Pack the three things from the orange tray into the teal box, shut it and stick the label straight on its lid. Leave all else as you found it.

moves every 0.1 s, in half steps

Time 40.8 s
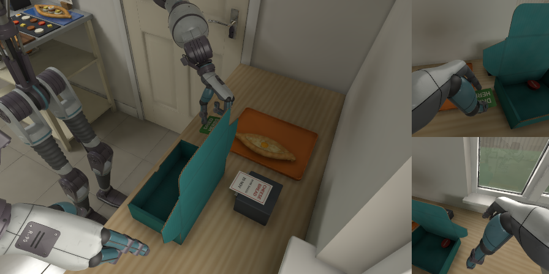C547 R459613298522589540588500452083t521486652i522625654m508554593e317603300 L507664416479587455409500542022t522472653i523413655m508445584e463611563

L447498399501506498500i500504499e521540423
L449502400501506498500t500496499
L452504399500506500500i500503499
L453508398t500497499i500502500m500500501
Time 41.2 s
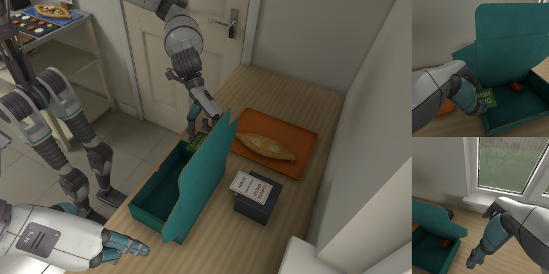C547 R459613298522589540588500452083t521486652i522625654m508554593e317603300 L497664396477587456411500546022t522472653i522414655m509445586e466619547

L455512398500502500500m500500502e510542405
L457512402501502498500t501495499i501504499e508534409
L461510411m500501500e503530413
L471506432t500496499i500504499m500500499e499522434
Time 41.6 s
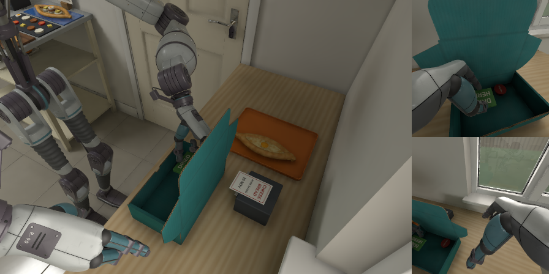C547 R459613298522589540588500452083t521486652i522625654m508554593e317603300 L488667376477587457412500548022t522472653i523413654m509446587e468627528

L480506457500500500500i500504500
L491502479t500494500i500505500m500500499
Lm500500499
Lt501495499i500504499m500500499
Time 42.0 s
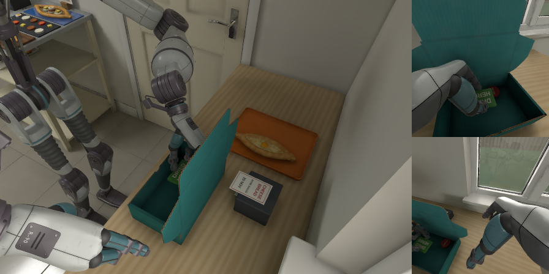C547 R459613298522589540588500452083t521486652i522625654m508554593e317603300 L485667370477587457412500548022t521472654i522414655m509446586e468629522

hold
L500504500
L500514500501500503500t501496499
L498528499503500506500
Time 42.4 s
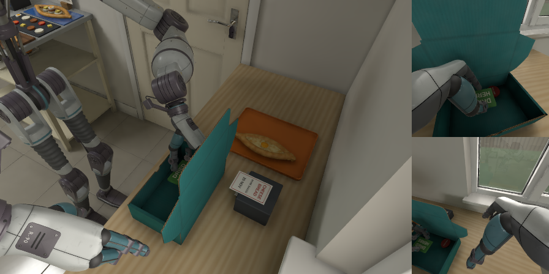C547 R459613298522589540588500452083t521486652i522625654m508554593e317603300 L485668370476587457412499548022t522472653i522414655m509446585e467629522

L498548499507500513500t501495500
L496564498509500516500
L498568499508500515500
L500560500505500512500e496506486
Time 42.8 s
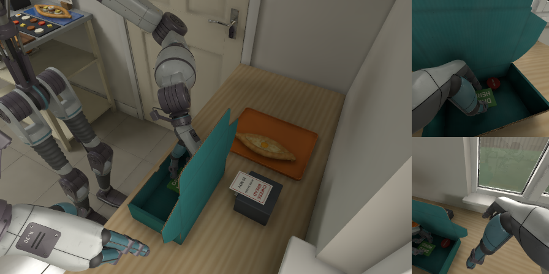C547 R459613298522589540588500452083t521486652i522625654m508554593e317603300 L484680370468587462413488547022t522472654i522414655m509446585e466631519

L500546500503500506500
L500534500t500496499i500503500
L497524501502500501500t500497499i500502500m500500501
L499516502i500502500
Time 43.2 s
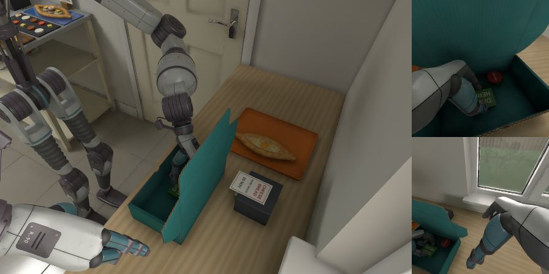C547 R459613298522589540588500452083t521486652i522625654m508554593e317603300 L484688370465586464413484547022t522472654i522413655m509446585e465633517

Lt500499500i500501500
L500504500t500500501i500500499m500500499
Lt500501500m500500499
Lt500501500i500499500
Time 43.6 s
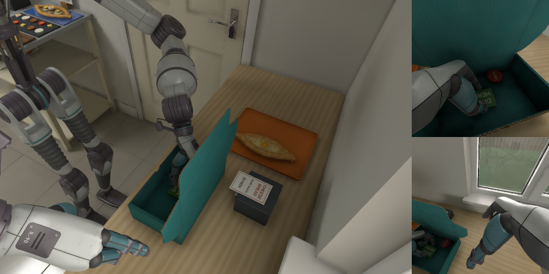C547 R459613298522589540588500452083t521486652i522625654m508554593e317603300 L484689370465586464413484547023t522473654i522413654m509446585e465633517

Lt501502499i500498500
Lt500503500i499497500
Lt500506500i499494500m500500504
Lt499508500i499491500m500500506
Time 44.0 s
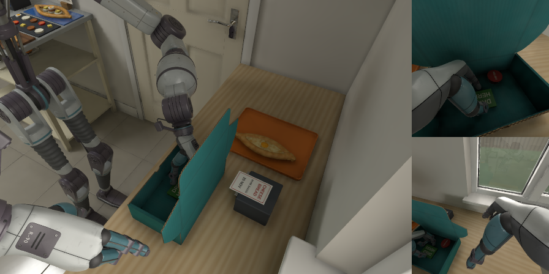C547 R459613298522589540588500452083t521486652i522625654m508554593e317603300 L484689370465586464413484547028t522476654i522409654m509446586e465633517

Lt500510500i500489500m500500506
Lt500508500
Li500495500m500500502
hold
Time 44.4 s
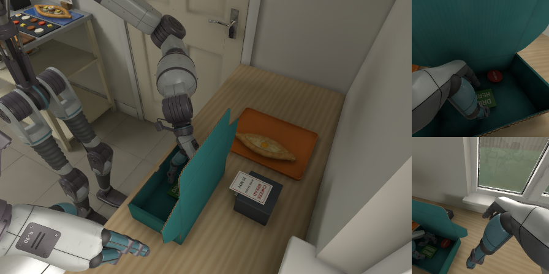C547 R459613298522589540588500452083t521486652i522625654m508554593e317603300 L484689370465586464413484547043t522486654i522398654m509446592e465633517

hold
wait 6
L500490504497500496500t500501500i500499500
L502476510496500491500
L502458517493500487500
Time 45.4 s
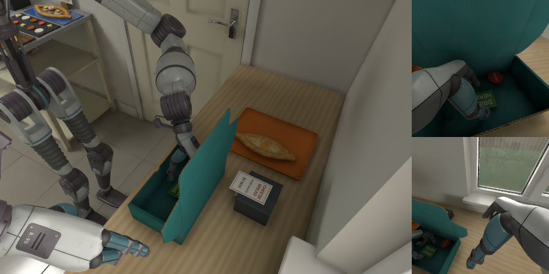C547 R459613298522589540588500452083t521486652i522625654m508554593e317603300 L484686371468587462413489547045t522487654i521397654m509446592e465633519

L503442524491502484500
L503430533492502485500e507480547
L501424537496502486500t500502499i500498500e514470546
L502432539504508488500t500505499i500495500
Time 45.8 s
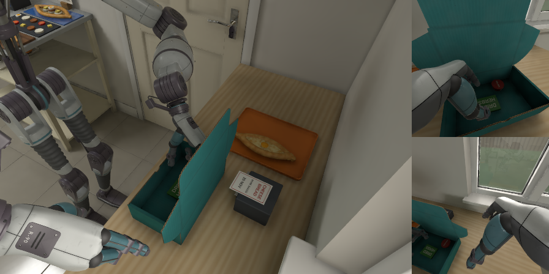C547 R459613298522589540588500452083t521486652i522625654m508554593e317603300 L485671378477588459413501549046t522488653i521396654m509446592e466629528

L502446542510516490500t500508500i500492500
L501466544516522488500t500510500i500490500
L501480544519526485500t500511500i500489500
L499490545523530483500t500510500i500490500
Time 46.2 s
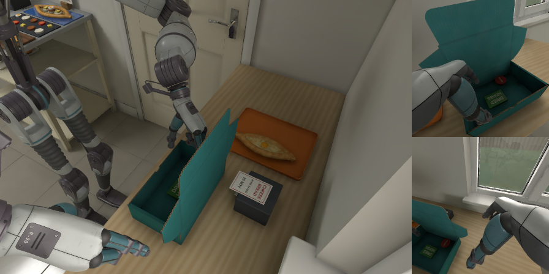C547 R459613298522589540588500452083t521486652i522625654m508554593e317603300 L485665387481594472422503562065t522500653i521384655m509446592e471620535

L499488545523530483500
L500488546521530482500
L506490548521528482500
L515494553519528481500e513452532
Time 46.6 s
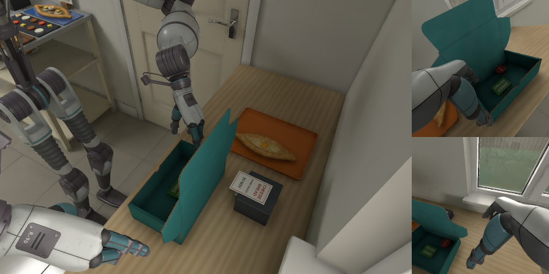C547 R459613298522589540588500452083t521486652i522625654m508554593e317603300 L487663398491599490437502577072t522505653i521379654m509446592e474611539

L522496557516528479500e508452540
L532500563512528477500e500456550
L535504566511528476500e495462556
L537502567511530476500
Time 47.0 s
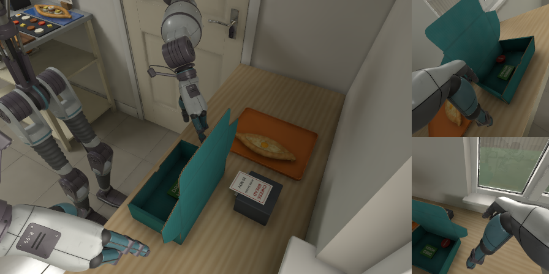C547 R459613298522589540588500452083t521486652i522625654m508554593e317603300 L494663411507600498454505589072t522505653i521379654m509446592e475602549

L537502567511530476500
L537502566509528475500
L537502567509528475500
L537504567511528476500
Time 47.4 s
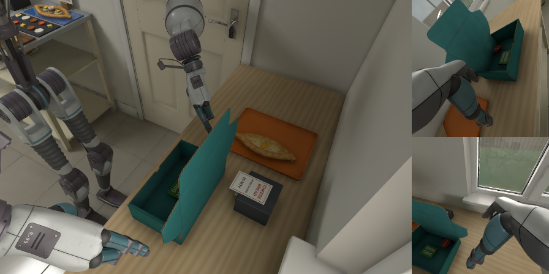C547 R459613298522589540588500452083t521486652i522625654m508554593e317603300 L502664425525597502475505597072t522505653i521379654m509446592e472595561

L539504566511528476500
L543506559510530478500
L551506545507530479500e493464530
L566512517506532485500
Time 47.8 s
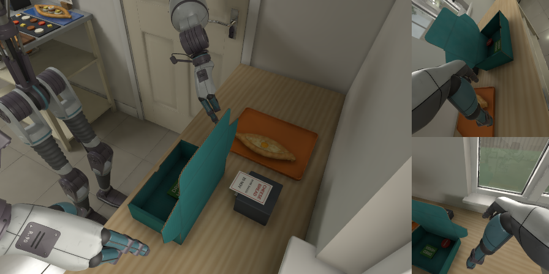C547 R459613298522589540588500452083t521486652i522625654m508554593e317603300 L512665436540591500497501600072t522505653i521379655m509446592e469587570

L580518491504534493500
L592518468502534496500
L595518458501532498500
L592520456500532500500
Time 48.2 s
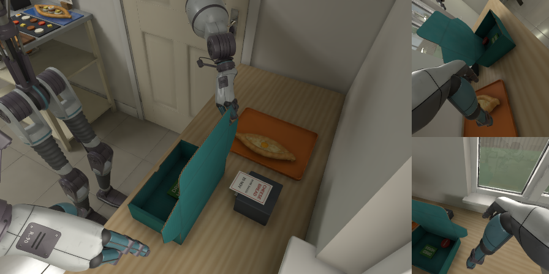C547 R459613298522589540588500452083t521486652i522625654m508554593e317603300 L531669430542591491521500598072t522505653i521379655m509446592e475584561

L591518458500532500500
L588518459500532500500
L588518459500532500500
L576518464501528498500
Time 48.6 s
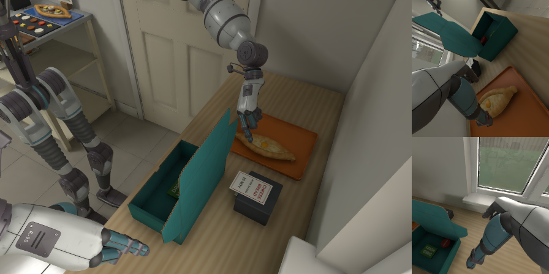C547 R459613298522589540588500452083t521486652i522625654m508554593e317603300 L549673421538591482542501591072t522505653i521379655m509446592e481590543

L555514473501520498500
L531506485499512497500e509508457
L512500495e505498482
hold
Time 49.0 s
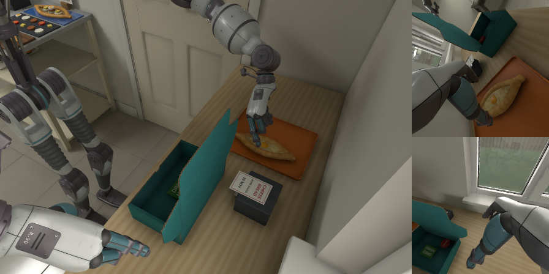C547 R459613298522589540588500452083t521486652i522625654m508554593e317603300 L555674417537590478549501587072t522505653i521379655m509446592e483594533

hold
L500502500
hold
hold
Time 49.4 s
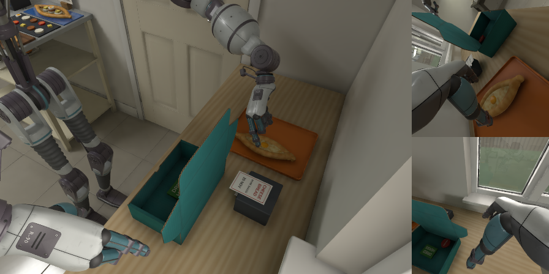C547 R459613298522589540588500452083t521486652i522625654m508554593e317603300 L555674417537590479549500587072t522505653i521379655m509446592e483594533

L501500498
hold
hold
hold
L504516502
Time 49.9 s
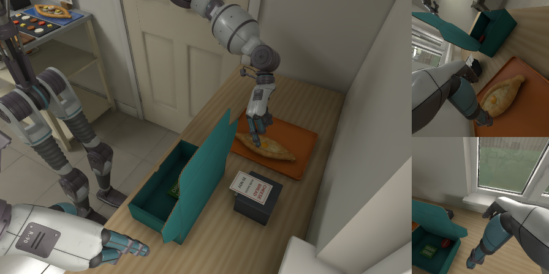C547 R459613298522589540588500452083t521486652i522625654m508554593e317603300 L555674417537590479549500587072t522505653i521379655m509446592e483594533

L507532504
L510552503502502501500
L514560503
L512558499
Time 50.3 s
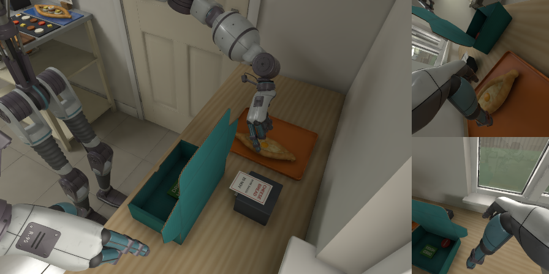C547 R459613298522589540588500452083t521486652i522625654m508554593e317603300 L557683418537591479550500587072t522505653i521379655m509446592e482599529

L508550498
L506534497e499514481
L504522497e500506487
L503512499
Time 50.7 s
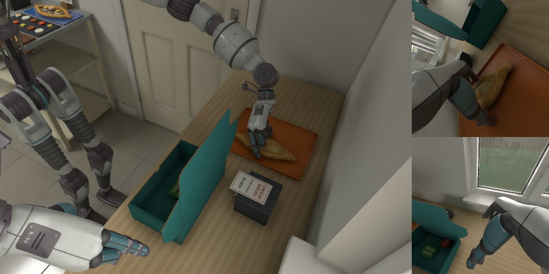C547 R459613298522589540588500452083t521486652i522625654m508554593e317603300 L559691417537591479550500587072t522505653i521379655m509446592e482603525

hold
hold
Lt500498500i500502500
Lt500494500i500506500
Lt500491500i500509500
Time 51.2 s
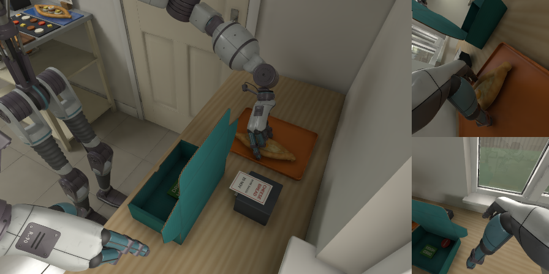C547 R459613298522589540588500452083t521486652i522625654m508554593e317603300 L559691417537591479550500587070t521504653i521381654m509446592e481603524

Lt500489500i500511500
Lt501489500i501511500
Lt501497501i501503501
Lt501496501i501504501m500500497
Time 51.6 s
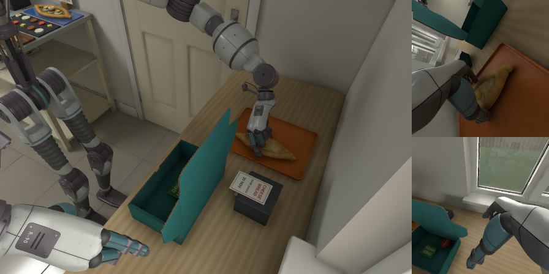C547 R459613298522589540588500452083t521486652i522625654m508554593e317603300 L559691417537590479550500587057t520495653i521389655m509446592e481603524

Lt501494501i501507501m500501496
hold
Lt502492500i501509500m500500496
Lt502491500m500500496
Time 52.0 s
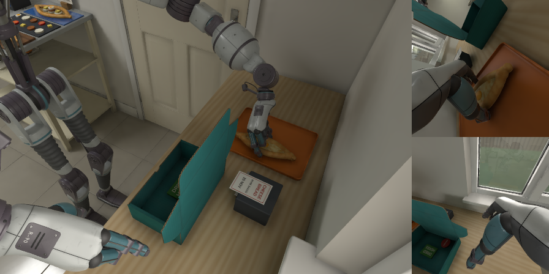C547 R459613298522589540588500452083t521486652i522625654m508554593e317603300 L559691417537590479550500587054t520493653i521391655m509446587e481603524

Li501509500m500500496
Lt502490500i501510500m500500496
Lm500500496
hold
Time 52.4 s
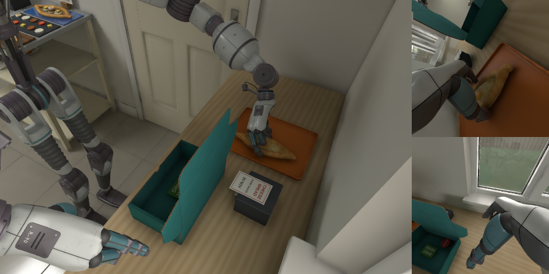C547 R459613298522589540588500452083t521486652i522625654m508554593e317603300 L559691417537590479550500587052t520492653i521392654m509446582e481603524

R503500499t500502500i499498500 Lt502490500i502510500m500499497
R513506505t500505501i499494500 L502502501t502491500
R527516510t500508501i500492500 L502498501i501509500m500499498
R547530518t500509501i500493499 L502490501t501492500m500499498
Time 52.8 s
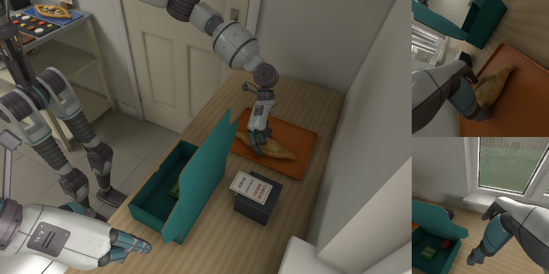C547 R462615299522589540588500452072t522493653i521616656m508554593e319604300 L559691417537591479550500587051t521491653i521394654m509445579e481603524

R563538527t500510500 L500480500i501507501m500499499
R564548537t500511500i500495499 L497462501500498500500t500493500
R553552540t500511500i500493500 L488450505500496500500i500505500
R533544536t500511500i500490500 L469444511499490502500
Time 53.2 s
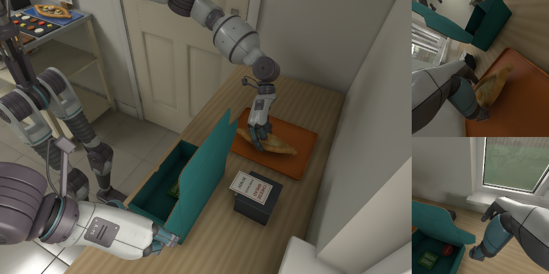C547 R475625306521589541588501452055t522506653i522608655m508554593e330611303 L558683418537591480548500588050t522490653i522395655m509444579e482600528

R517528527t500511500i500489500 L446446516499482502500m500500501e497452573
R505516516t500511500i500489500 L422452526501474503500e493440589
Rt500511500i500489500 L408456532500470504500t499493500i500507500e489434592
Rt500510500i501489500 L403464532499468506500e484442585
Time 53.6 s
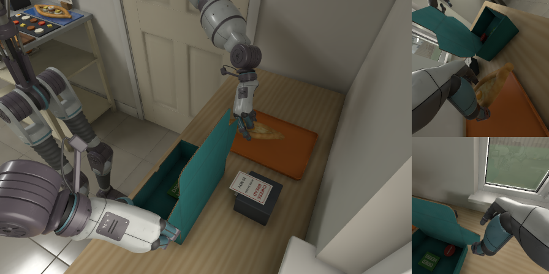C547 R476628308522589540588500452035t522519653i522594655m508554593e332614305 L541674424539591488530500595049t521489653i521395655m509444580e481588545

Rt500509500i501489500 L405464529499468506500e474470577
Rt500509500i501489500 L405462529500468504500e462508575
Rt500509500i501494500 L403466532502466505500e458522570
Rt500510500i501495500 L408466519500466504500
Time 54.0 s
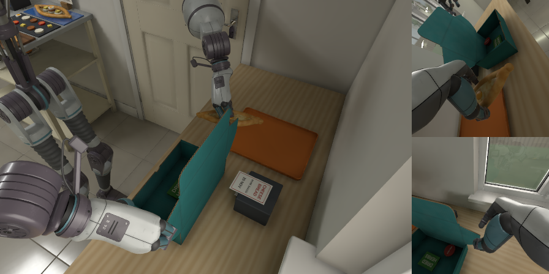C547 R476628308522589540588500452018t522530653i523583655m508554593e332614305 L522667431538592497507500600048t521489653i521396655m509444580e474587561

Rt500500499i500496499 L414466495500464504500
Rt500499500i500499500 L423478461500464504500
Rt500501500i500499500 L436488429500462504500
L443492408500462504500
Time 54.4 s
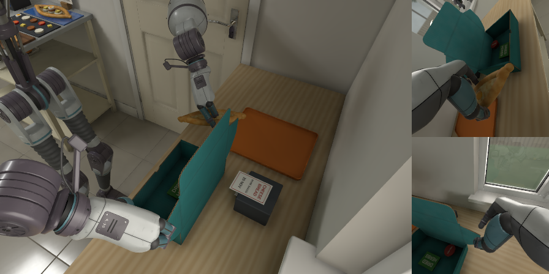C547 R476628308522589540588500452015t522532653i523581655m508554593e332614305 L507662422535593506481500598048t521488654i521397655m509444580e473593559

Rt500505500 L445494400498462504500e530558393
Rt500502499i500497499 L444492397498462504500t500493500i501506500e528554381
Rt499500500i499500500 L444494397498462504500e522554371
Rt499500500i500499500 L448494395498464504500e515550363
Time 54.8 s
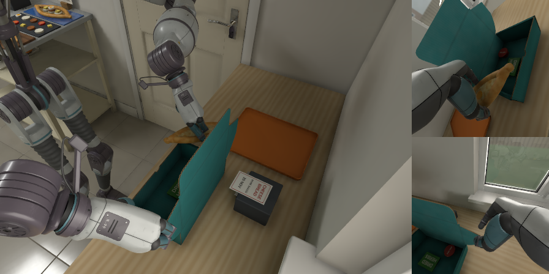C547 R476628308522589540588500452012t521535653i523579655m508554593e332614305 L495660402530595514455501589047t521488654i521397655m509444580e478605536

Rt500504500i500497500m500500498 L449502396500464504500e508548359
Rt501506499i501494499m500499496 L453506393501466503500e501546355
R501498498t500500501i500502500m500500501 L457504393499468502500e492540355
Rt500498501 L458506396499470502500e483534362
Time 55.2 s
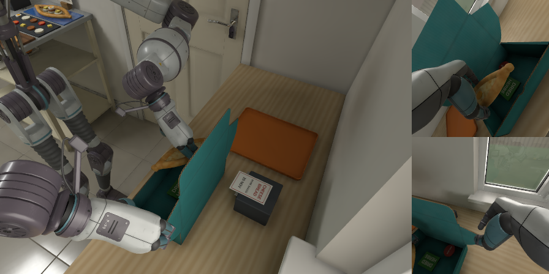C547 R476628308522589540588500452008t521537653i524577654m509554592e332614305 L486662381523595519435500576047t521487654i522397655m509444580e478614508

L462506402499472502500e479526371
Rt500499500 L471504423499478502500e479516396
L478504447500484500500e483510430
L489502474
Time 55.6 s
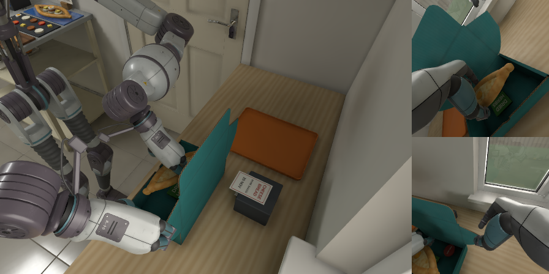C547 R476628308522589540588500452011t521536653i523580655m509554593e332614305 L480662367519596522424500565046t521487654i522397655m509444580e474618486

L496500491500498500500
hold
hold
hold
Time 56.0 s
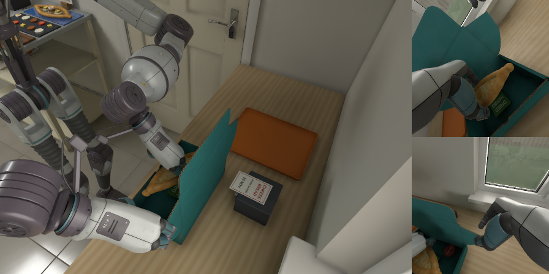C547 R476628308522589540588500452012t521536653i523580655m509554593e332614305 L480662366519596522424500565046t521487654i522397655m509444580e474618485

hold
hold
L497500501
hold
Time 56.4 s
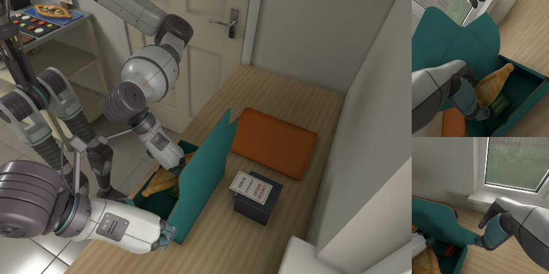C547 R476628308522589540588500452012t521536653i523580655m509554593e332614305 L480663366519596522424500565046t521487654i522397655m509444580e474618485

hold
hold
L501510498505500496500t500492499i501508499
L501526498508500493500t500491499i501509499
L501550498509500491500i501509500m500500499
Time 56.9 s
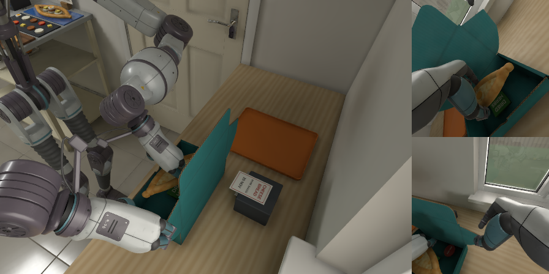C547 R476628308522589540588500452012t521536653i523580655m509554593e332614305 L480665366521595525424500565046t521487653i522398654m509444580e473619483

L503566499508500493500t500491499
L501574498505500496500e486522492
L500572500e486522497
L502558501e487520502
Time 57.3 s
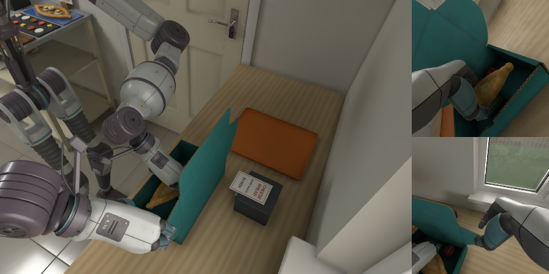C547 R476628308522589540588500452012t521536653i523580655m509554593e332614305 L480679366524593529424500565044t521486653i522398655m509445579e470623482

L500546500e489516503
L500530500
L499520502t500494500i500507500
L500508500t500498500i500502500
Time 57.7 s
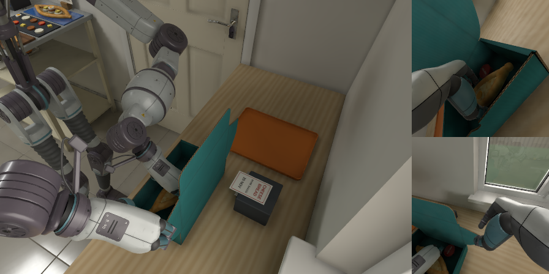C547 R476628308522589540588500452012t521536653i523580655m509554593e332614305 L481687366524593528424500565044t521486653i522398655m509445579e468626482

Lt500501500i500499500
L500500500
Lt500501500i500499500
Lt500501500i500499500
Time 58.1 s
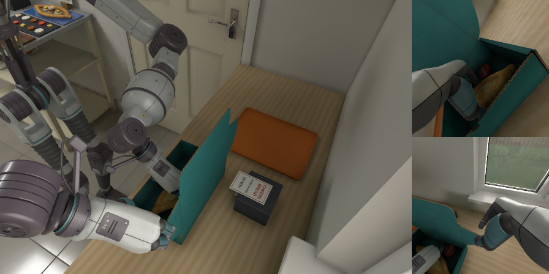C547 R476628308522589540588500452012t521536653i523580655m509554593e332614305 L481687366524593528424500565047t521488653i522396655m509445579e468626482

Lt500503500i500497500
Lt500508500i500493500m500501504
Lt500512500i500489500m500502508
Lm500502509
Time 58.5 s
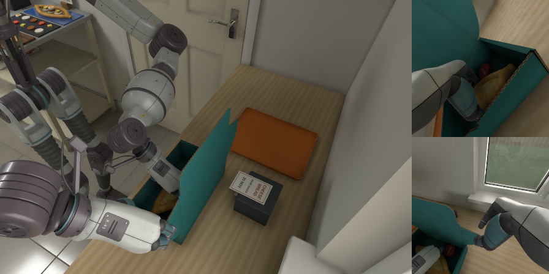C547 R476628308522589540588500452012t521536653i523580655m509554593e332614305 L481687366524593528424500565061t521497653i522386655m509446584e468626482

Lt500505500i499496500m500500508
Lt500501500m500499506
Li500501500m500499504
hold
Lm500500501
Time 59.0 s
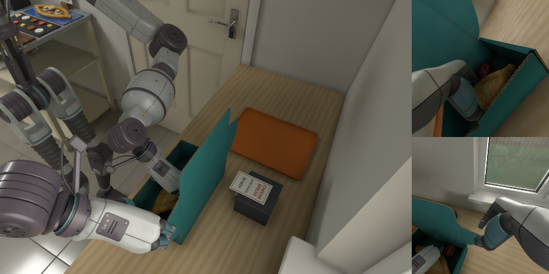C547 R476628308522589540588500452012t521536653i523580655m509554593e332614305 L481687366524593528424500565064t521500653i522385655m509446593e468626482

Lm500500501
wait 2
L497490496i500499500
L496476495
L491456491
L490442493
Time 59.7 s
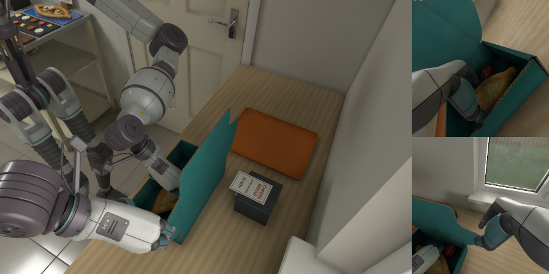C547 R476628308522589540588500452012t521536653i523580655m509554593e332614305 L480683365524593528424500565064t521499653i521384655m509446593e469625481

L497426501e519472499
L507418517496498503500t501498500e525466516
L523416542490496506500t500494500i500504500e529470552
L536420565484494512500t500491500i500507500e527478585
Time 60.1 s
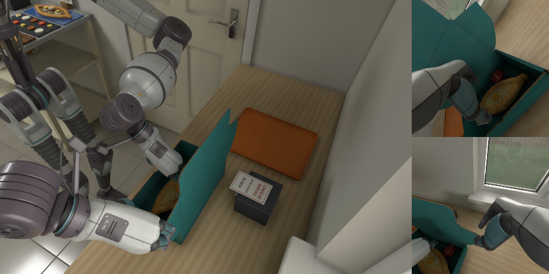C547 R476628308522589540588500452012t521536653i523580655m509554593e332614305 L481667368523594525424501565062t521497653i522385655m509446593e473619485

L544426583478494515500t500489500i500510500e524484613
L548430589473492520500t500489500i500510500e518484628
L548434592473492522500t500489500i500510500e510484633
L549432590471492521500t500490500i500510500e502482632
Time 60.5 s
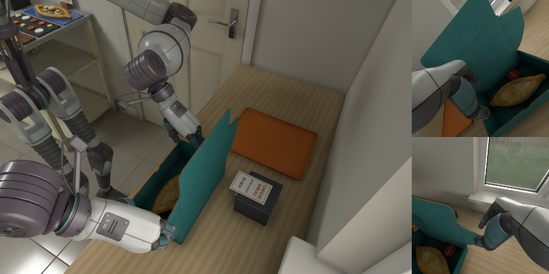C547 R476628308522589540588500452012t521536653i523580655m509554593e332614305 L489652385510599509420502560042t521484653i522398655m509446593e477616510

L552434585471492521500t500491500i500511500e494480626
L558436579471492521500t500491500i501511500e489476617
L565440565471492521500t500491500i501511500
L573444550470490522500t500491500i501511500
